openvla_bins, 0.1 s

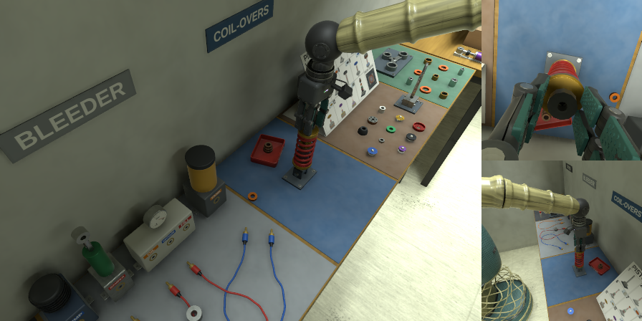R 187 -104 886, 1 66 75, -74 51 -44, 39. Camera 818, -1 -67 -74

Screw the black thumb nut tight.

128 128 128 128 102 97 90
